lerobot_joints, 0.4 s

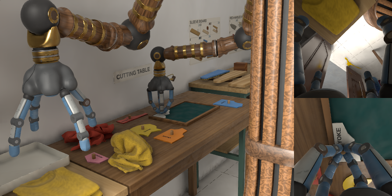R joints 61 36 -92 86 35 -85 -105, 619 -276 36, 0 0 -100, -69 73 0, 9, tips 0 -14 179, 15 0 179, 0 14 179, -14 0 179. L joints -28 50 111 133 -47 -104 -18, 302 515 242, 0 0 -100, 0 -100 0, 195, tips 0 110 179, 110 0 179, 0 -110 179, -110 0 179. Torso joints 524. Base. Camera -352 898 514, 65 -72 -26, -75 -66 -6
{"right_j1.pos": 60.8, "right_j2.pos": 35.6, "right_j3.pos": -91.8, "right_j4.pos": 85.7, "right_j5.pos": 35.5, "right_j6.pos": -85.3, "right_j7.pos": -105.2, "right_grip.pos": 5, "right_thumb_x.pos": 0.0, "right_thumb_y.pos": -14.3, "right_thumb_z.pos": 179.2, "right_index_x.pos": 14.8, "right_index_y.pos": -0.2, "right_index_z.pos": 178.8, "right_middle_x.pos": 0.2, "right_middle_y.pos": 14.3, "right_middle_z.pos": 179.2, "right_ring_x.pos": -13.9, "right_ring_y.pos": -0.2, "right_ring_z.pos": 179.3, "left_j1.pos": -28.1, "left_j2.pos": 50.0, "left_j3.pos": 111.1, "left_j4.pos": 133.4, "left_j5.pos": -47.4, "left_j6.pos": -103.9, "left_j7.pos": -17.5, "left_grip.pos": 100, "left_thumb_x.pos": 0.0, "left_thumb_y.pos": 109.7, "left_thumb_z.pos": 178.9, "left_index_x.pos": 109.8, "left_index_y.pos": 0.0, "left_index_z.pos": 178.8, "left_middle_x.pos": 0.0, "left_middle_y.pos": -109.8, "left_middle_z.pos": 178.8, "left_ring_x.pos": -109.8, "left_ring_y.pos": 0.0, "left_ring_z.pos": 178.8, "t1.pos": 523.7, "forward.pos": 0.0, "left.pos": 0.0, "turn_left.pos": 0.0}

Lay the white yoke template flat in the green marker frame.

{"right_j1.pos": 60.8, "right_j2.pos": 35.6, "right_j3.pos": -91.8, "right_j4.pos": 85.7, "right_j5.pos": 35.5, "right_j6.pos": -85.3, "right_j7.pos": -105.2, "right_grip.pos": 8, "right_thumb_x.pos": 0.0, "right_thumb_y.pos": -16.9, "right_thumb_z.pos": 179.5, "right_index_x.pos": 17.5, "right_index_y.pos": -0.2, "right_index_z.pos": 179.1, "right_middle_x.pos": 0.3, "right_middle_y.pos": 17.0, "right_middle_z.pos": 179.4, "right_ring_x.pos": -16.6, "right_ring_y.pos": -0.2, "right_ring_z.pos": 179.6, "left_j1.pos": -28.1, "left_j2.pos": 50.0, "left_j3.pos": 111.1, "left_j4.pos": 133.4, "left_j5.pos": -47.4, "left_j6.pos": -103.9, "left_j7.pos": -17.5, "left_grip.pos": 100, "left_thumb_x.pos": 0.0, "left_thumb_y.pos": 109.7, "left_thumb_z.pos": 178.9, "left_index_x.pos": 109.8, "left_index_y.pos": 0.0, "left_index_z.pos": 178.8, "left_middle_x.pos": 0.0, "left_middle_y.pos": -109.8, "left_middle_z.pos": 178.8, "left_ring_x.pos": -109.8, "left_ring_y.pos": 0.0, "left_ring_z.pos": 178.8, "t1.pos": 523.7, "forward.pos": 0.1, "left.pos": -0.1, "turn_left.pos": 0.0}
